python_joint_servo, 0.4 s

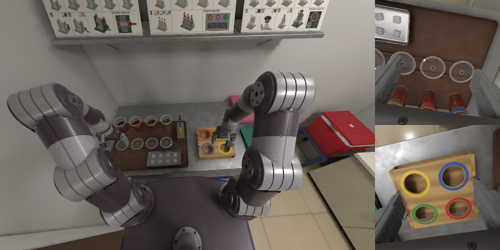R joints 5 13 20 123 0 24 -5, 355 -216 294, 0 0 -100, 0 100 0, 94. L joints 32 19 22 106 0 32 -32, 365 375 296, 0 0 -100, 0 100 0, 94. Torso joints 901. Base. Camera 18 -7 928, 59 -2 -81, -4 -100 0
right.servo_j([0.083, 0.233, 0.343, 2.151, -0.001, 0.416, -0.082])
right.gripper.move(0.094)
left.servo_j([0.559, 0.334, 0.389, 1.857, 0.000, 0.561, -0.560])
left.gripper.move(0.094)
torso.move(0.901)
base.move(0.000, 0.000, 0.000)

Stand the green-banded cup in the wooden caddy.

right.servo_j([0.080, 0.230, 0.343, 2.154, -0.003, 0.414, -0.078])
left.servo_j([0.562, 0.334, 0.390, 1.857, 0.002, 0.561, -0.564])
base.move(0.009, -0.015, 0.013)
